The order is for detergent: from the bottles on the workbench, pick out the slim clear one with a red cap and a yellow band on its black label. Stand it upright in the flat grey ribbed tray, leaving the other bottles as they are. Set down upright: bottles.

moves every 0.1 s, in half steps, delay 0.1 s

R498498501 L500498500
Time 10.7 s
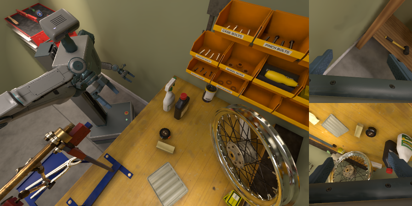C558 R445649355555577468508533594110e345611316 L430804524579553469487464408110e301746543

R498494501 L500496500
R498486501e500486500 L500486500e500488500
R500470500e500472500 L498472501e500472500
R501454502e500456500 L498456501e500456500
R501440502e495440508 L498440501e498446504
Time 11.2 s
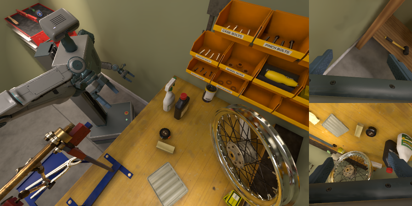C558 R445648355555577468508533594110e344609316 L430803524579553469487464408110e301744543

R499432503e492434513 L500434500e499442506
R498434501e494436509 L500434500e498440504
R498438501e498440504 L500438500e499442503
R498440501e498442501 L500440500e501442502
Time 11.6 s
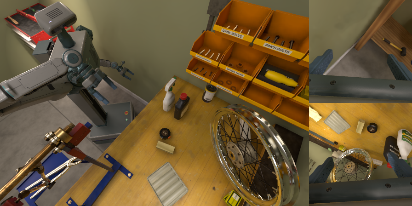C558 R445638355556577468508533594110e343600317 L429793524579553469487464408110e301736544

R500442500e500442500 L500440500e500442500
R500440500e500442500 L500440500e500442500
R499440503e500442500 L501440502e500442500
R499440503e502442499 L501442502e500442500
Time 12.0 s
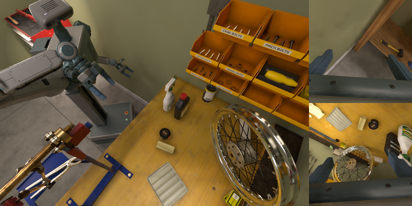C558 R445629354555577468508533594110e343591318 L429784524579553469488464408110e301727544

R499440503e500440500 L501440502e500440500
R498440501e502442499 L498440501e500440500
R500440500e502442499 L498440501e500440500
R500440500e502442499 L498442501e500442500
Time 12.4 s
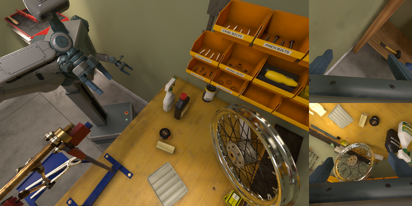C558 R445620355556577468508533594110e343581318 L430775524579553469487464408110e301718544

R500444500e504446495 L500444500e501444497
R498452501e510454486 L500454500e503448493
R498468501e510468486 L500466500e503460493
L500482500
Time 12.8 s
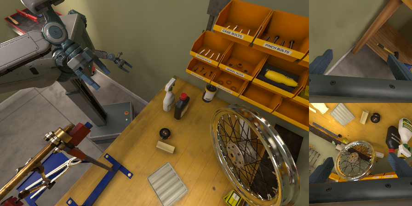C558 R445611355555577468508533594110e344573317 L429766524579553469487464408110e301709544

R500492500
hold
hold
hold
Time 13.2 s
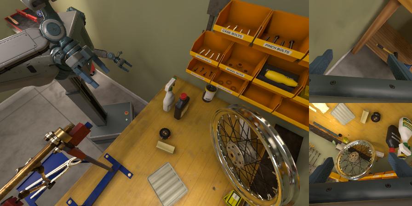C558 R445610354555577468508533594110e345571315 L430764524579553469487464408110e301706543

R499496503
hold
R492500495499504503500
R476506485498512511500
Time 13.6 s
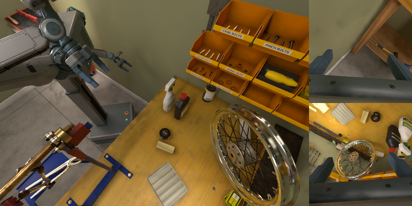C558 R445609355555577468508533594110e345571316 L430764524579553469487464408110e301706543

R456512473494520520500
R438516464491528527500
R426516460489532531500
R423512462489532531500
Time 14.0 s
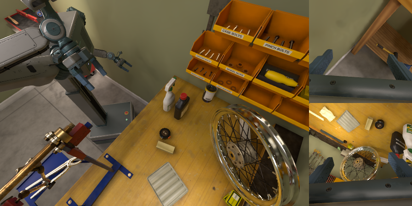C558 R440611351546580462513536592110e345571316 L430764524579553469487464408110e301706543

R425508465489530531500
R433504470490528528500
R445500478491522523500
R465498487
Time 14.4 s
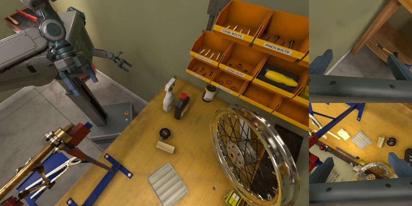C558 R428613345524584451522545587110e345571316 L430764524579553469487464408110e301706543

hold
hold
hold
hold
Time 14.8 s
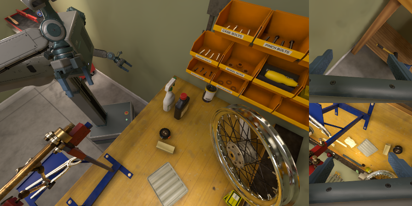C558 R424613344518584448524547585110e345571316 L430764524579553469487464408110e301706543

hold
hold
hold
R499496503
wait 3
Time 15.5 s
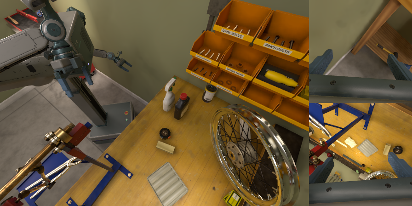C558 R424613344518584448524547585110e344570316 L430764524579553469487464408110e301706543

hold
R499490503e501488502 L500492500e500492500
R499478503e501476502 L500478500e500478500
R499458503e499458503 L500460500e500460500
R498442501e497442507 L498442501e499446503
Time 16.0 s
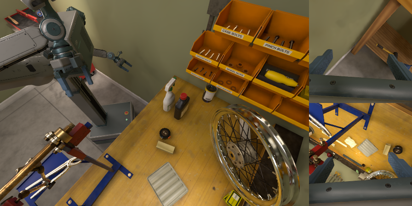C558 R424612344518584448524547585110e344569317 L430763524579553469487464408110e301705543

R498430501e492432513 L498430501e497438507
R498428501e492430513 L498428501e497438507
R498434501e495434508 L501434502e499440503
R500438500e499438503 L501438502e501442502
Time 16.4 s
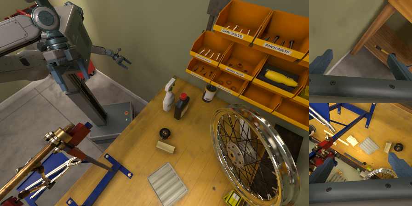C558 R424601344518584448524547585110e343557318 L429753524579553469488464408110e300694544

R500444500e503444498 L501444502e502444499
R500444500e503444498 L500444500e500444500
R500444500e502444499 L500444500e500444500
R498448501e504448495 L500448500e501446497
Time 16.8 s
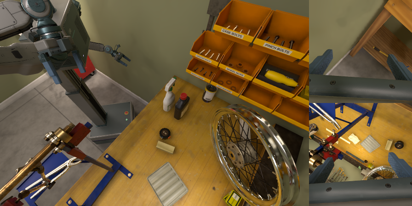C558 R424592344518584448524548585110e343548318 L430744524579553469487464408110e301685544

R498460501e511460488 L498462501e503454493
hold
L500490500
hold
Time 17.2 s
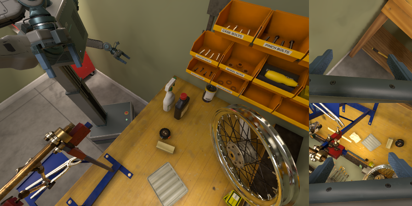C558 R424586344518584448524548585110e344544316 L429738524579553469487464408110e301679543

hold
hold
hold
hold
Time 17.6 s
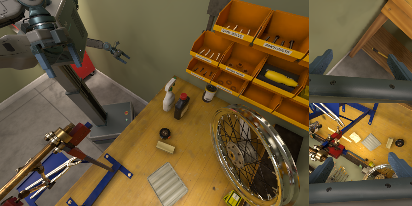C558 R424586344518584448524547585110e344544316 L430738524579553469487464408110e301679543

R502500503
R509506506503498501500
R518514512507494503500
R528524520511490502500
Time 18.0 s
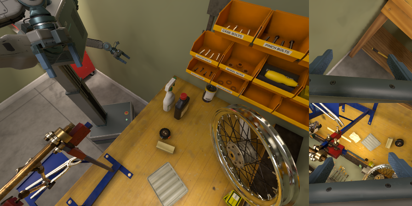C558 R425587344518584449523547585110e345544316 L430738524579553469487464408110e301679543

R538536530517488504500
R548548540524484504500
R554562551529482505500
R559572562535480506500
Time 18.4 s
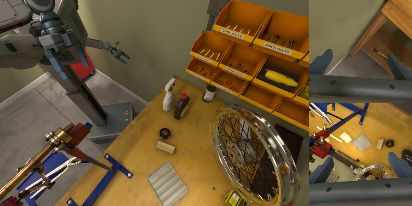C558 R431593349519589458517539590110e350543315 L430738524579553469487464408110e301679543

R561584572539478505500
R562592584547478506500
R559598598553480508500
R554602608560482508500
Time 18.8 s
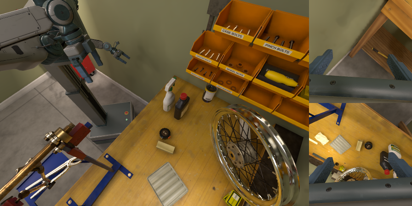C558 R442608362519597484503516599110e366547309 L430738524579553469488464408110e301679543

R547604617566486510500
R540604624570490509500
R533600629574496511500
R529594629577504512500
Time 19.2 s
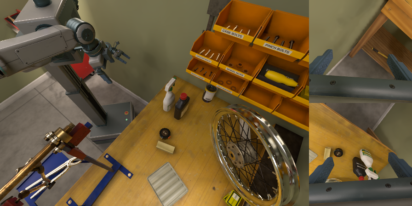C558 R448623377515598515497485599110e377553305 L430738524579553469488464408110e301679543

R523586628581510514500
R520578623581518514500
R518570612582526516500
R518564598580534517500
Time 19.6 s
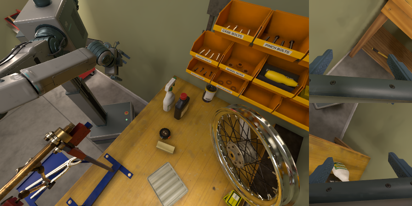C558 R453638399510581558507441581110e393572299 L430738524579553469488464408110e301679543

R520560582579542518500e519648474
R524556563572550520500e500634478
R526556543568556520500e489626486
R527558523562562522500
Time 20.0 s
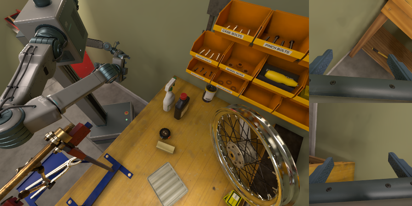C558 R457648410520553582530417546110e394594295 L430738524579553469488464408110e301679543

R527564504555566522500
R522570483547568522500
R516574466541570523500
R511578450534570523500
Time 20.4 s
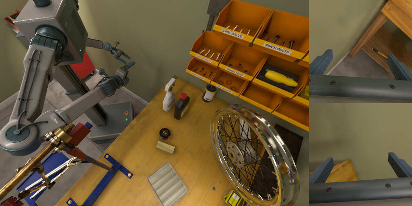C558 R461659409545533583550414507110e386612294 L430738524579553469487464408110e301679543

R501582440527568523500
R493584431521566522500e427550505
R484584427517564522500e426540507
R477580424511560521500e431530507
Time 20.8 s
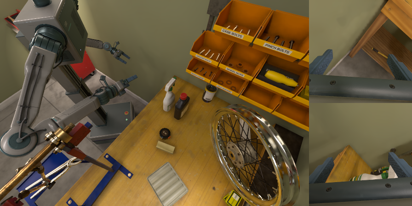C558 R461672399569529567557421475110e374622295 L430738524579553469487464408110e301679543

R471574426509554521500e433522508
R469566430505548518500e439516509
R466558436502542518500
R467548445500536514500
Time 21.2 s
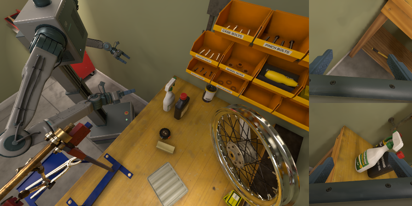C558 R456683388581534547555429456110e364625296 L430738524579553469487464408110e301679543

R471538455499530513500
R475528466498522508500
R483518478499514506500
R490510488499508503500
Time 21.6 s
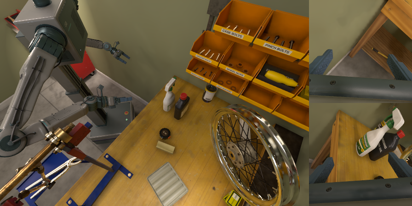C558 R452688381585539535552432449110e358626297 L430738524579553469487464408110e301679543

hold
hold
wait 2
R499500503e500504500 L499502503
R499510503e500514500 L499512503e500514500
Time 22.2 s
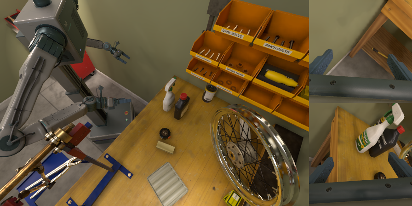C558 R452689380585539534552432448110e358626297 L430738524579553469487464408110e301679543

R499528503e500530500 L499530503e500530500
R501548502e489556505 L498548501e501546497
R501564502e471582514 L500564500e501558494
R501566502e471586514 L500568500e501562494
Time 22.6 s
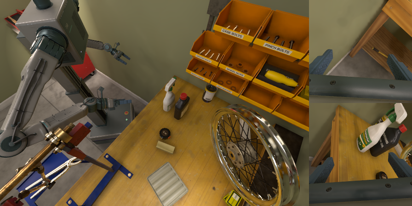C558 R452694380585540534552432448110e356633298 L430743524579553469488464408110e301685543

R499564503e478580510 L500566500e502562496
R499560503e491566504 L498562501e502560499
R499558503e500558500 L499558503e500558500
R498556501e505554497 L499556503e499558503
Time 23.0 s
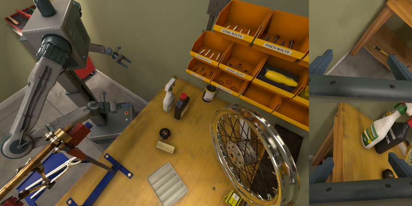C558 R452704380585539534552432448110e353645299 L429753524579553469487464408110e301695542

R498554501e511548495 L501554502e499558503
R498544501e533528485 L500546500e497554507
R499530503e535514484 L498530501e497540507
Re528502489 L498514501
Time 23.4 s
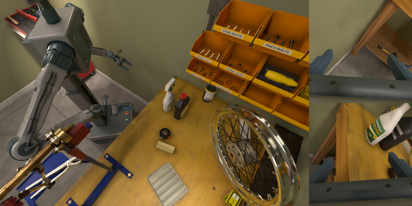C558 R452712380585539534552432448110e354650299 L430761524579553469487464408110e301701542

R501504502
hold
hold
hold
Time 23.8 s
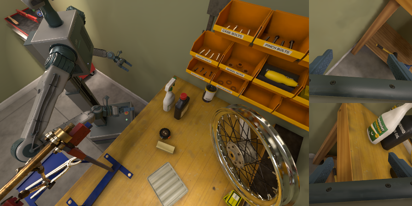C558 R452714381585539534552432448110e358651297 L430763524579553469487464408110e301704543

hold
R509500503501502502478
R519500507504502502500
R531498511508504502500
